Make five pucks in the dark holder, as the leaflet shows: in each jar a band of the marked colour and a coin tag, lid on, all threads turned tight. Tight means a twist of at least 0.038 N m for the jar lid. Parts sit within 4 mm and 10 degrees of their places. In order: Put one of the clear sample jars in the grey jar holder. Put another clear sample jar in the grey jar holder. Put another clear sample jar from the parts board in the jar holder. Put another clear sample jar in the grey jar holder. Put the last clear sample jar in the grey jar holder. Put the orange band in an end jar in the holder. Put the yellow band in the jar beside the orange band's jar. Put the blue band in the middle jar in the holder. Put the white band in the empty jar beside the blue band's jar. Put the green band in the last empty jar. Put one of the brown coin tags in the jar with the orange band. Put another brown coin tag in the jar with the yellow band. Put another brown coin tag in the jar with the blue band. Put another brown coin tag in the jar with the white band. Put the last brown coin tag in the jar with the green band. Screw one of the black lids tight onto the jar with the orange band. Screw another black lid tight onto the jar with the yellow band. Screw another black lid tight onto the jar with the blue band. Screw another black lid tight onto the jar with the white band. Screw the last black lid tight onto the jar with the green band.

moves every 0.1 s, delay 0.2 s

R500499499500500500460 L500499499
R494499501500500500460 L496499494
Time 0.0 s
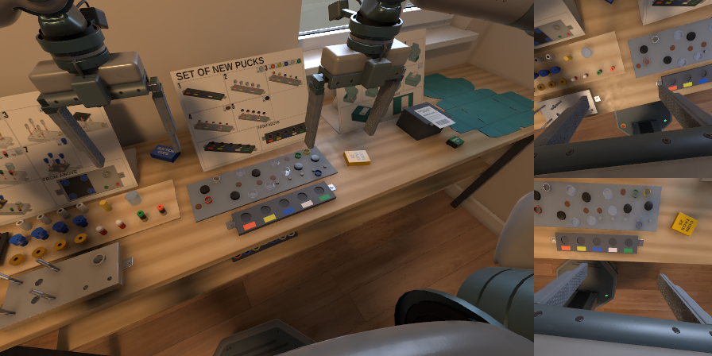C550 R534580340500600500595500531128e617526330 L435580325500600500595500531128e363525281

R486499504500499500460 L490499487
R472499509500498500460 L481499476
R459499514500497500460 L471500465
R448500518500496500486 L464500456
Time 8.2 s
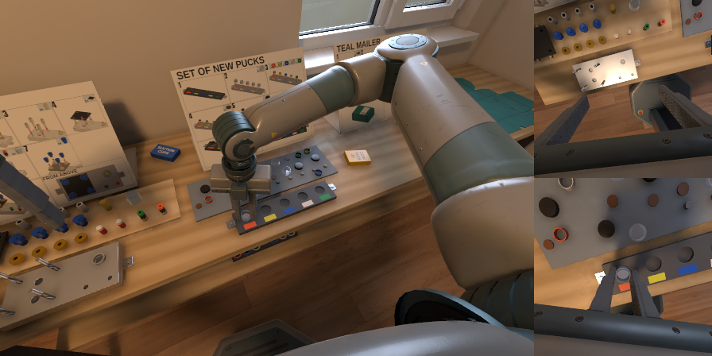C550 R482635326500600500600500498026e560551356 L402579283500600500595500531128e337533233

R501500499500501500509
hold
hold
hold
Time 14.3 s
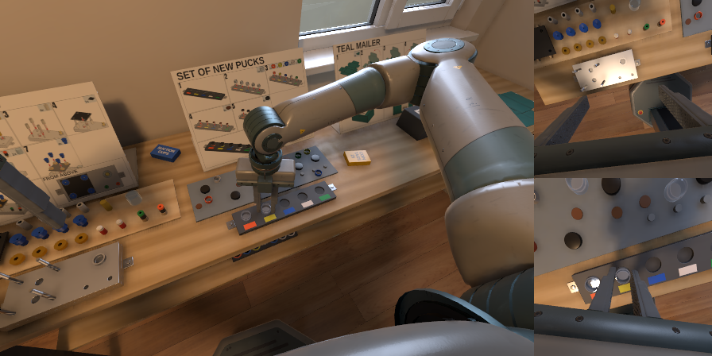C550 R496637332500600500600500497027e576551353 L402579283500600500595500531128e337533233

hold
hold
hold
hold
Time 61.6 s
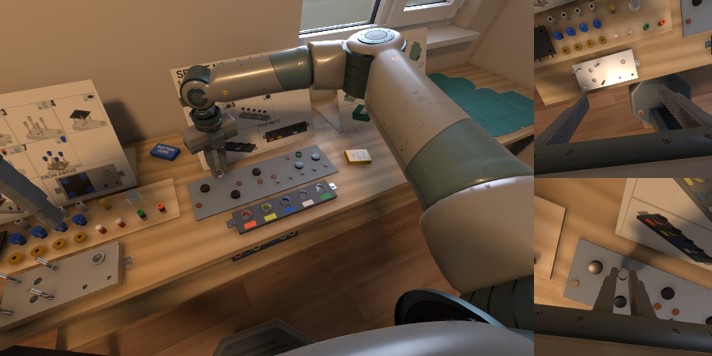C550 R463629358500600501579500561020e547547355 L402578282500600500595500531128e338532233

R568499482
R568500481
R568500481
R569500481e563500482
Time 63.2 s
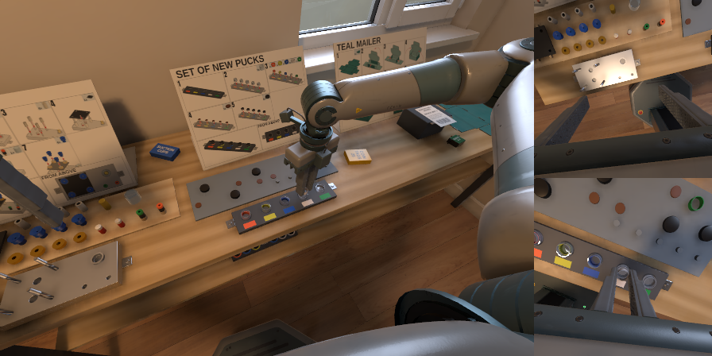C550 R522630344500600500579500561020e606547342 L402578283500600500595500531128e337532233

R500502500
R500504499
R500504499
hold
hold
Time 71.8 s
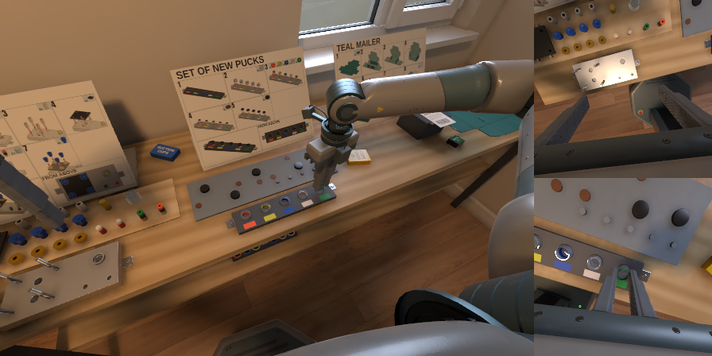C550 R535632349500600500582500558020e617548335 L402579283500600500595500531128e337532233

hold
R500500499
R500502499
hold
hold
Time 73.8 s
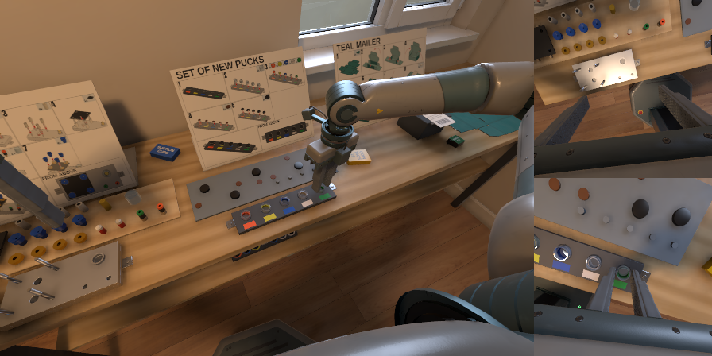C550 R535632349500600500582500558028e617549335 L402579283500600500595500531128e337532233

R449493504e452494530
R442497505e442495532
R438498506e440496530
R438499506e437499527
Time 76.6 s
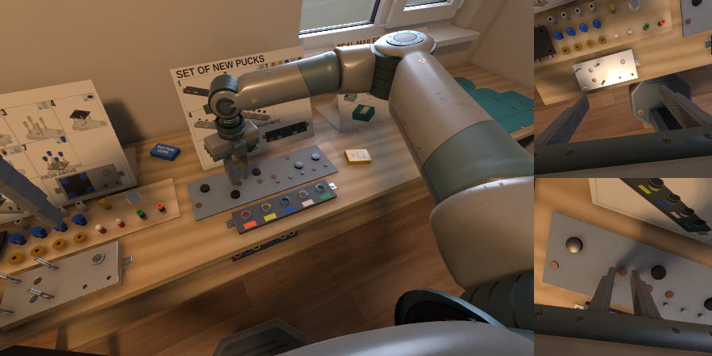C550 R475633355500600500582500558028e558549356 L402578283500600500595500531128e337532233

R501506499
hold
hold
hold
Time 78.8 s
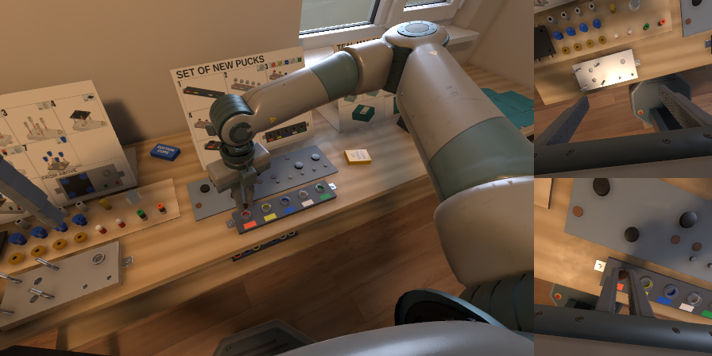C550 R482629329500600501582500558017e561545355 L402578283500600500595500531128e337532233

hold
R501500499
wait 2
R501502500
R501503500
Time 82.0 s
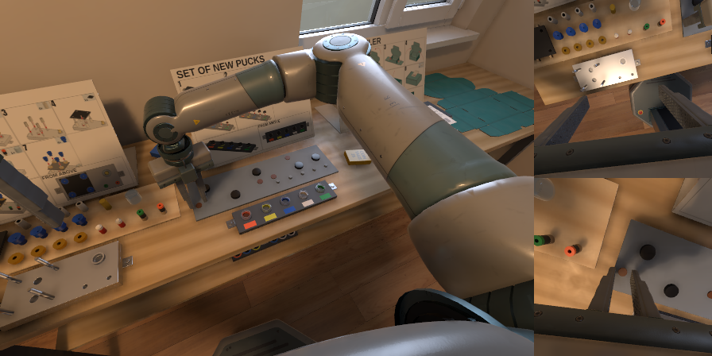C550 R448634335500600500582500557028e530550353 L402578283500600500595500531128e338532233

R500506499
hold
R501501500
R501500500
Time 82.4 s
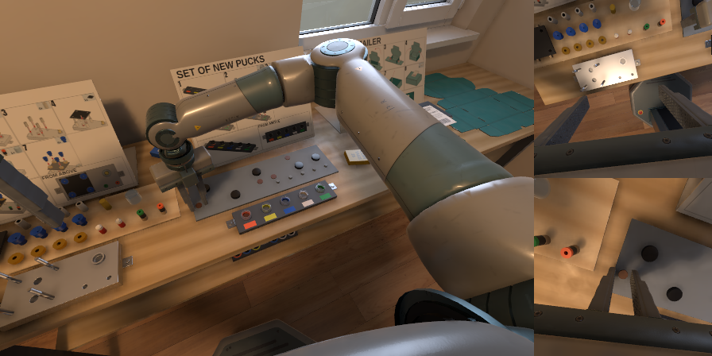C550 R448637334500600500582500557028e530552353 L402578283500600500595500531128e337532233

R501500500500500500485
hold
R501499499
hold
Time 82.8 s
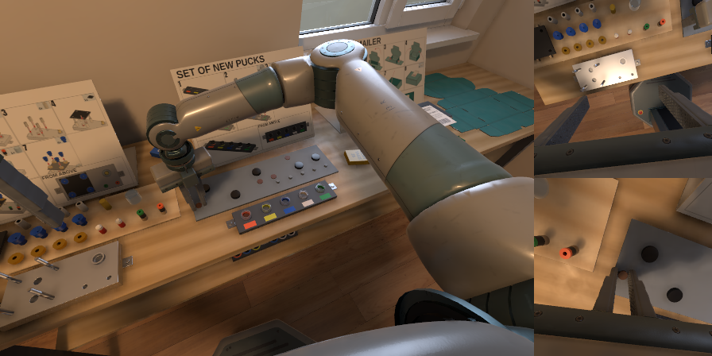C550 R448637335500600500582500557017e530552353 L402578283500600500595500531128e337532233

hold
R501499499500500500495
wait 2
R502491500
R505482499
R516474499
R529472497
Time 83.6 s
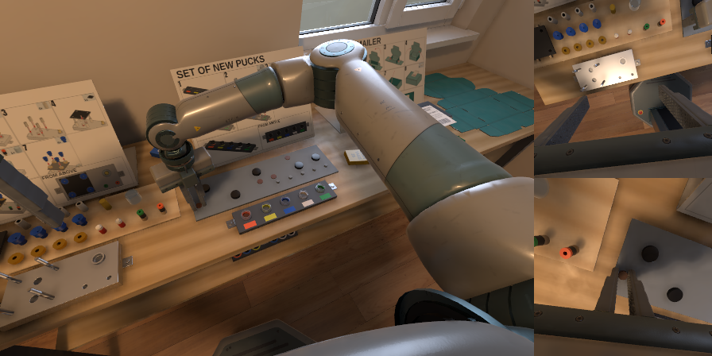C550 R448637334500600500582500557017e529552353 L402578283500600500595500531128e338532233

R544478497
R555487495e550489505
R561495495e557494504
R564498495e558495501
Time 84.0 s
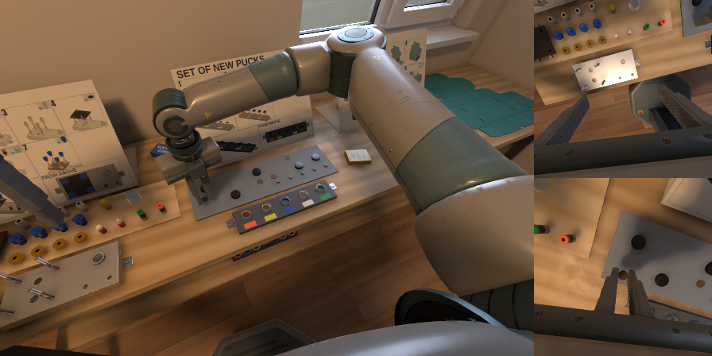C550 R454629334500600501582500558017e538546354 L402578283500600500595500531128e338532233

R564499495
R562500495
R557502495
R549505495
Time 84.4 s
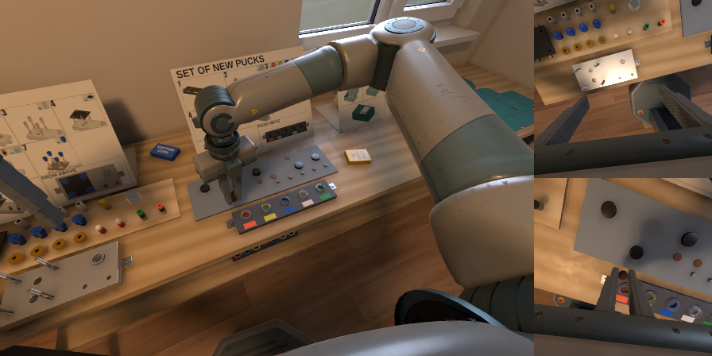C550 R474627333499600501582500558017e558544355 L402578283500600500595500531128e337532233

R535509496
R521512498
R510510499
hold
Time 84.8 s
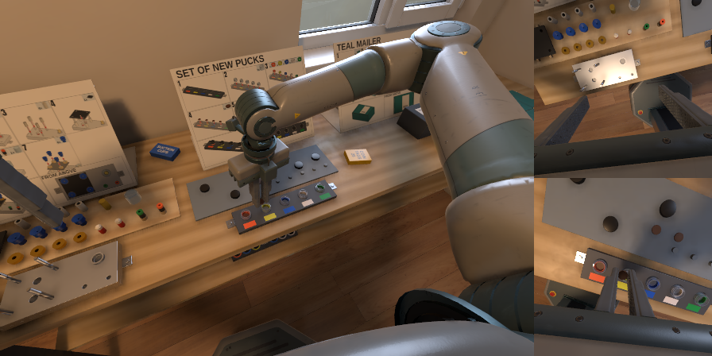C550 R493629332500600500582500557017e574545353 L402578283500600500595500531128e337532233

hold
hold
hold
R500501499
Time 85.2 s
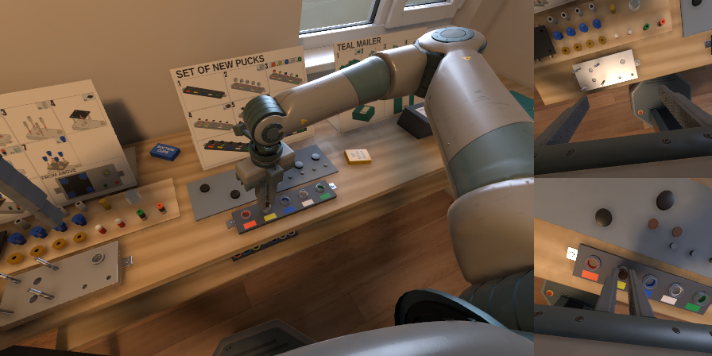C550 R496631332500600500582500557017e576547353 L402578283500600500595500531128e337532233

R500502499
R500502499
R501501500500500501510
R501500500500500501508
hold
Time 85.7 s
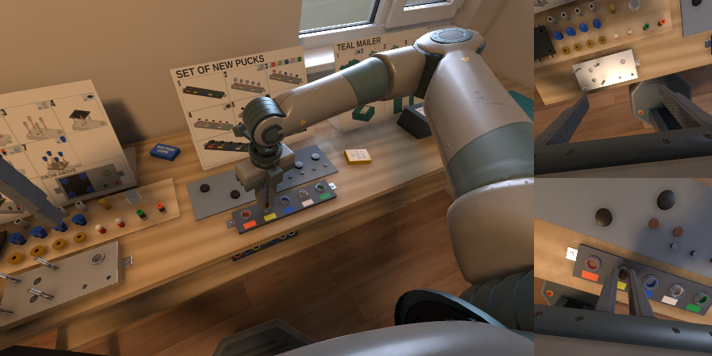C550 R496632332500600500582500557017e576548353 L402578283500600500595500531128e337532233

hold
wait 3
R500492501
R499486505
R497484518e500488499
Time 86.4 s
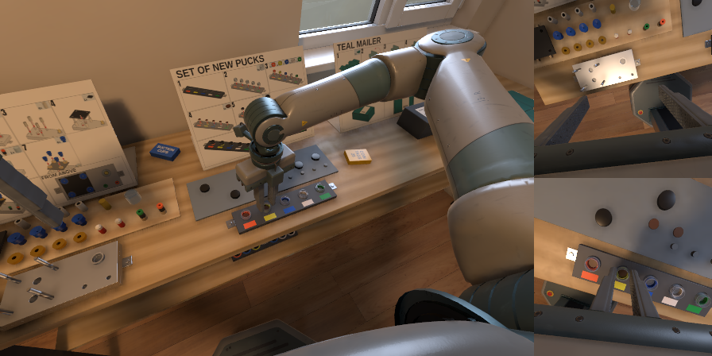C550 R496632332500600500582500558025e577548353 L402578283500600500595500531128e337532233

R495488532500500500503
R493493545
R491497551
R492504548
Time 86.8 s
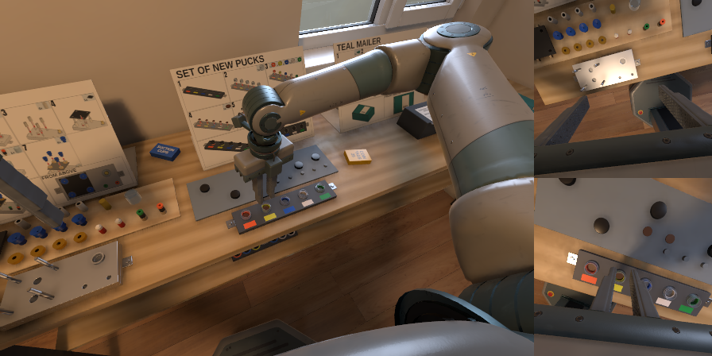C550 R495629336500600500582500558025e577545353 L402578283500600500595500531128e337532233

R493509540
R495514526
R498515514
R500511506
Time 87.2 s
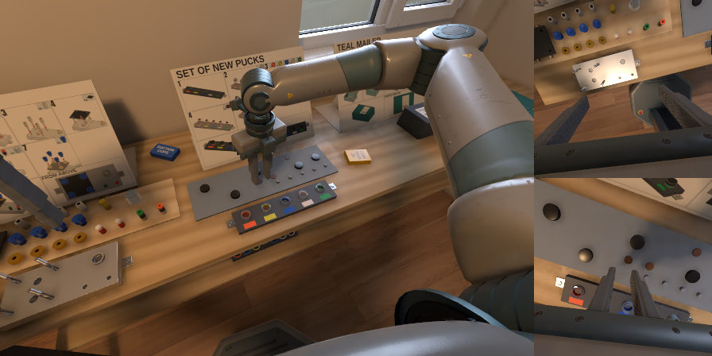C550 R491629353500600499582501558028e575546353 L402578283500600500595500531128e337532233

R501505502501500500500
hold
hold
hold
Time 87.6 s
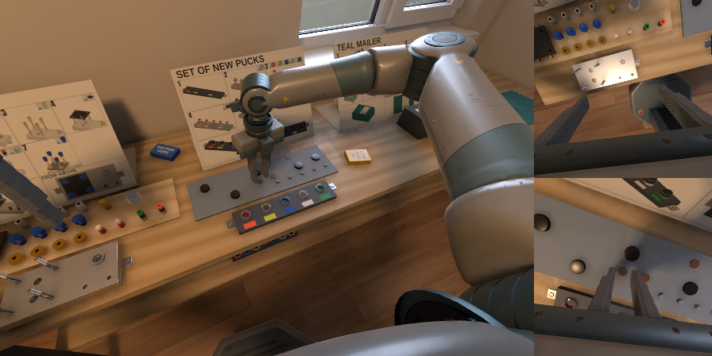C550 R491633357500600500582500558028e574549354 L402578282500600500595500531128e337532233

R501504499
R501508499e496503501
R501510499
R501508500
R500506499
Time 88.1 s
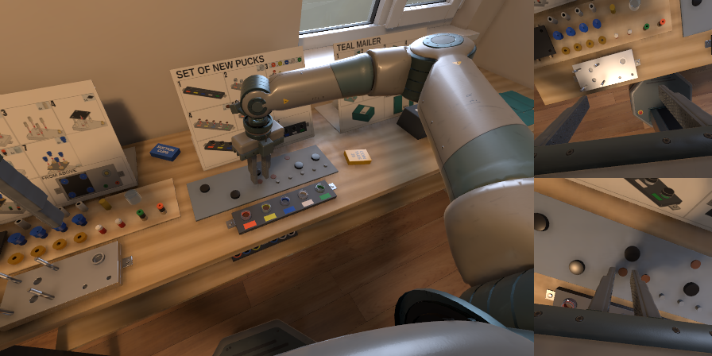C550 R491634357500600500582500558028e574550354 L402578283500600500595500531128e337532233

R500503499
hold
R501500500
R501499500500500500485
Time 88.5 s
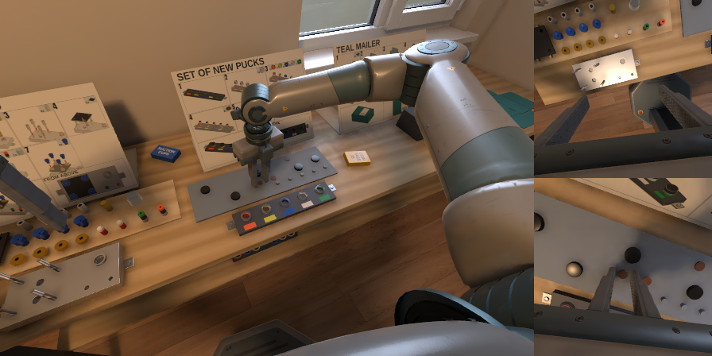C550 R491639357500600500582500558028e574552354 L402580283500600500595500531128e337533232

hold
R501499499
hold
R501499499500500500495
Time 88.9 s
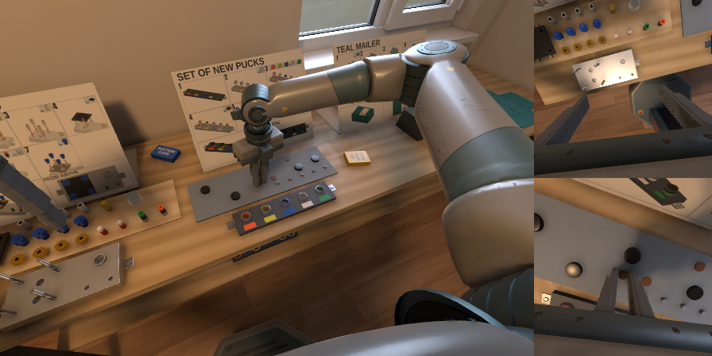C550 R491639357500600500582500558017e574552354 L402580283500600500595500531128e337533232

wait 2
R501491499
R503482497
R511474488
R520472478
R531478467
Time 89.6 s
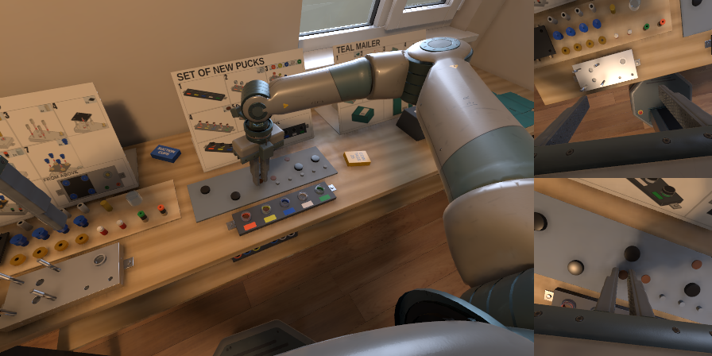C550 R491636357500600500582500558017e574551354 L402580282500600500595500531128e337533232

R537488460
R537497460
R533503464e528501490
R524509474e519503494
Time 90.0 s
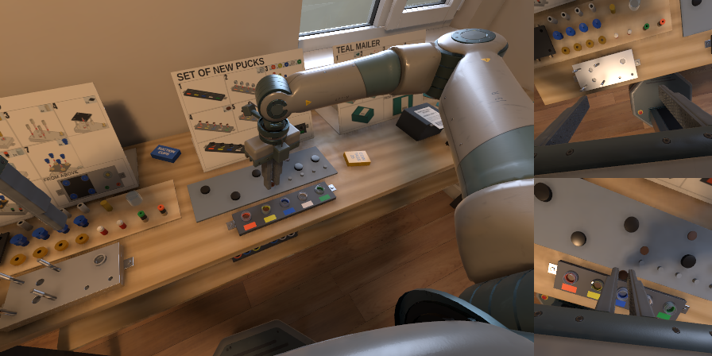C550 R501629346500600501582500558017e583547351 L402580283500600500595500531128e337533233

R515512483
R508510492
hold
hold
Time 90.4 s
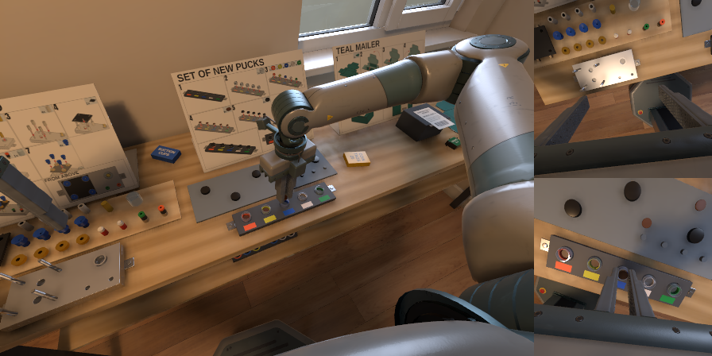C550 R508632339500600500582500558017e591548349 L402580283500600500595500531128e337533233

hold
R500499499
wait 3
R500499499
hold
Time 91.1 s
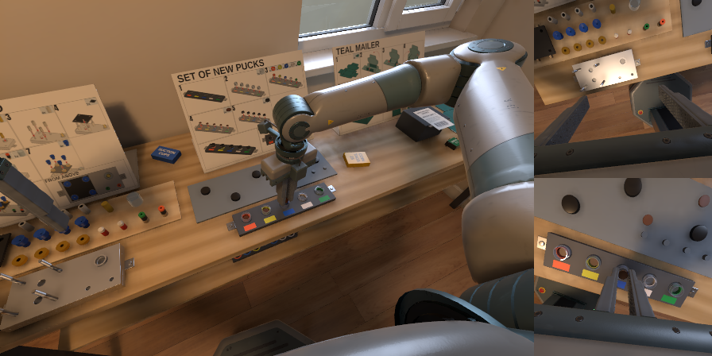C550 R509634338500600500582500558017e592550349 L402581283500600500595500531128e337534232

hold
R500502499
R500503499
R500503499
R500501499500500500510
R500500499500500500508
hold
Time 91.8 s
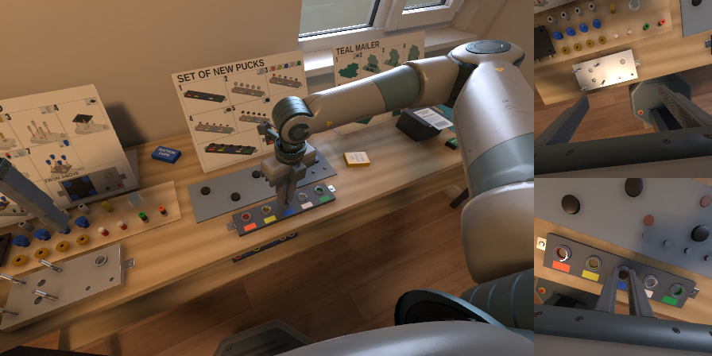C550 R509635338500600500582500558017e591550349 L402581283500600500595500531128e337534232

hold
hold
hold
R500493502
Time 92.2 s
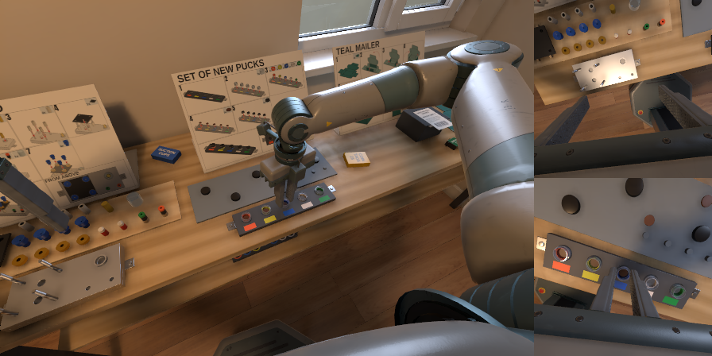C550 R509635338500600500582500558025e591551349 L402581283500600500595500531128e337534232

R499486506
R495484519
R491487532501500500503
R487492544
R485497549
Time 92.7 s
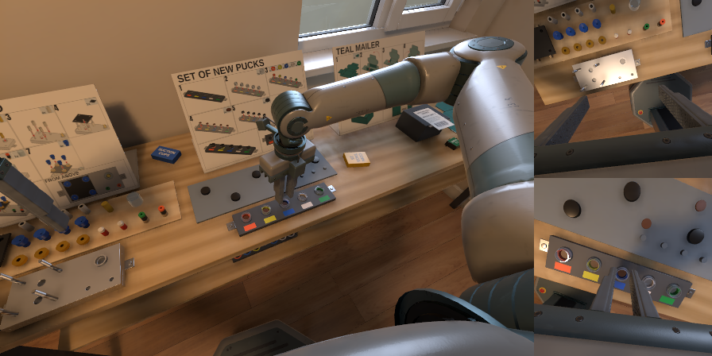C550 R508632340500600500582500558025e591549349 L402581283500600500595500531128e337534233

R486504546e483501506
R489510539
R493514526
R496514514
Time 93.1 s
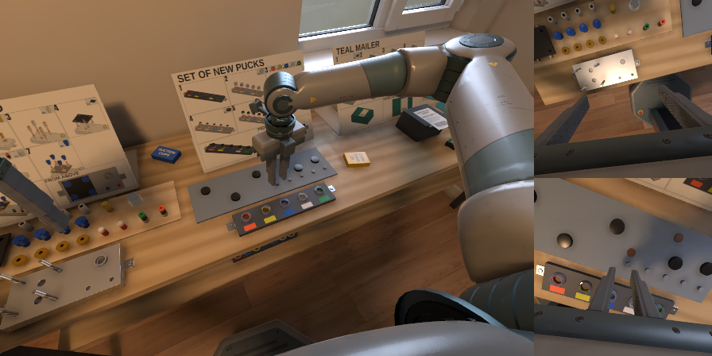C550 R504631353501600500582500558028e586548351 L402581283500600500595500531128e337534232

R499511506
hold
hold
R500499499500500501500
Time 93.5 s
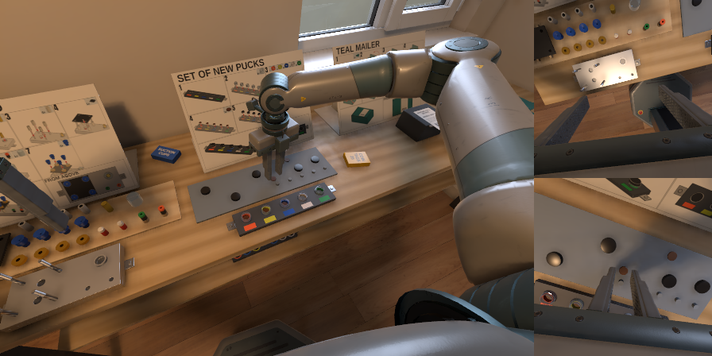C550 R501635362501600500582500558028e583550351 L402581282500600500595500531128e337534232

hold
R501499499
hold
R501502499
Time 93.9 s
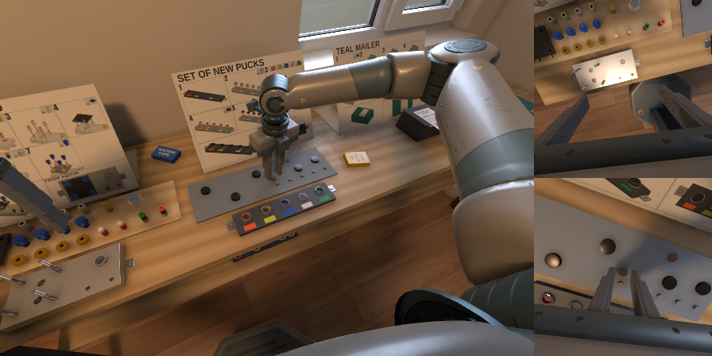C550 R501636362500600500582500558028e584551351 L402581283500600500595500531128e337534232

R500506499
R500509499
R500509499
R500507500
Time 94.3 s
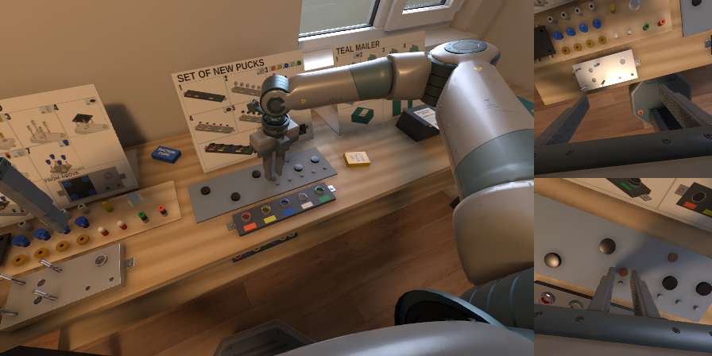C550 R501637362500600500582500558028e584551351 L402581283500600500595500531128e337534232

R501504500
R501502499
R501501499
hold
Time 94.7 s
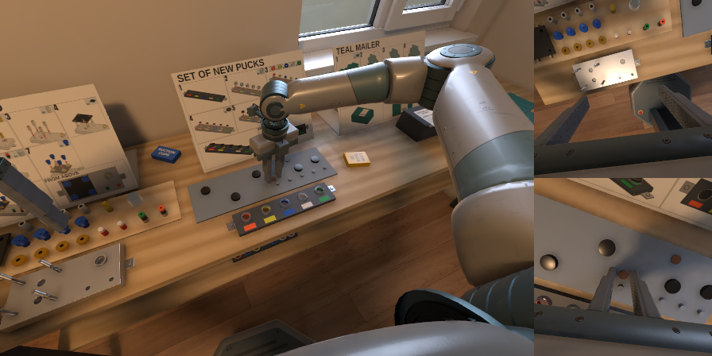C550 R501640362500600500582500558028e583553352 L402581283500600500595500531128e337534232

hold
R500499499500500500485
hold
hold
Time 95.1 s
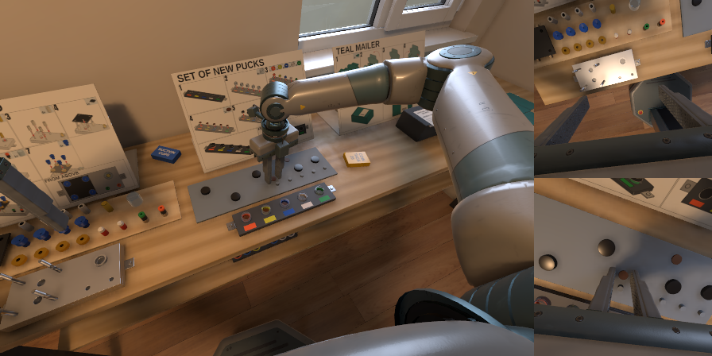C550 R501640362500600500582500558028e583553352 L402581283500600500595500531128e337534232

hold
hold
R501499500500500500495
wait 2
R501490498
R504482496
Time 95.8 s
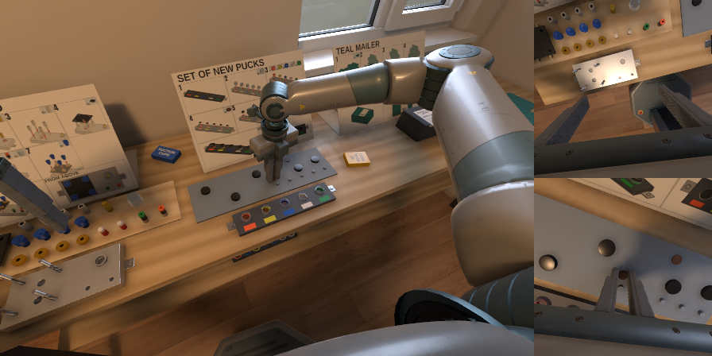C550 R501640362500600500582500558017e583553352 L402581283500600500595500531128e337534232

R513474488
R524473479
R535479468
R542488462e540492483
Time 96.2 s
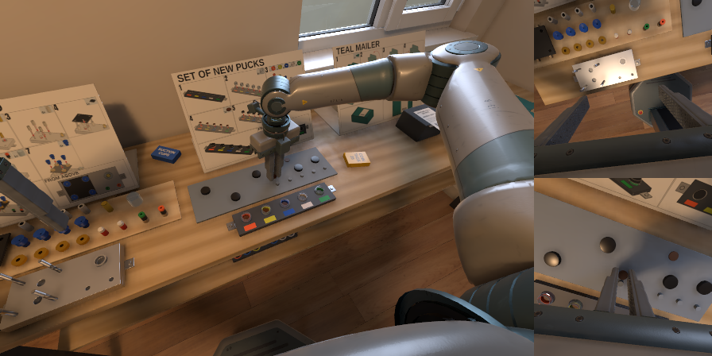C550 R502635361500600500582500558017e585551351 L402581282500600500595500531128e337534232

R542497461
R538503465
R528509474
R517512484
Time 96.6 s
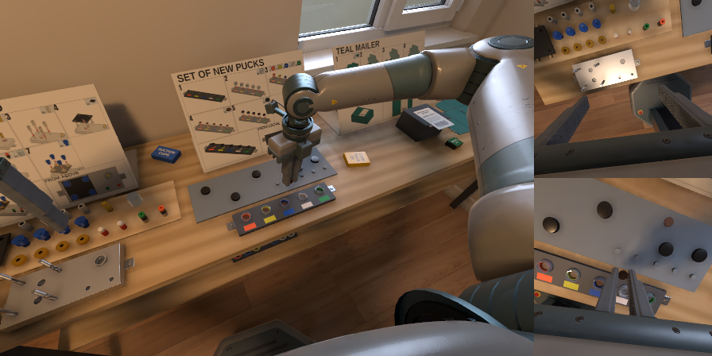C550 R514630350499600501582500558017e598548346 L402581283500600500595500531128e337534232

R508510492
hold
hold
hold
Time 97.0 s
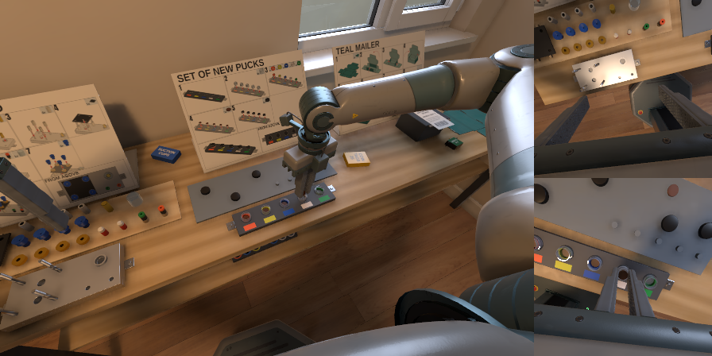C550 R522634344500600500582500558017e605550343 L402581283500600500595500531128e337534233

hold
R501501499
R501503499
R500503499
R500502499500500500510
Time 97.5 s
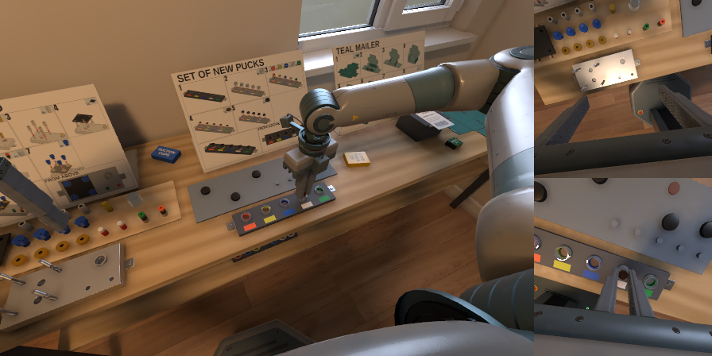C550 R522634344500600500582500558017e606550342 L402581283500600500595500531128e337534233

R500500499500500500508
hold
hold
hold
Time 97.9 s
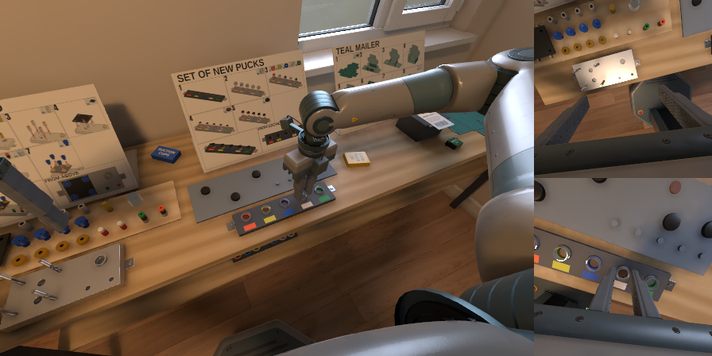C550 R522635344500600500582500558027e605551343 L402581283500600500595500531128e337534233

hold
R500492503
R499485508
R495484523
R492487538501500500503e488490506
R489493551
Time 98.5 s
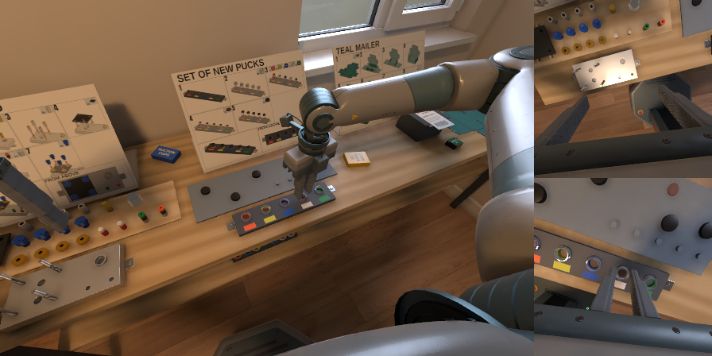C550 R522633345500600500582500558025e605550342 L402581283500600500595500531128e337534232

R487496558
R487498561
R487499561
R488504555
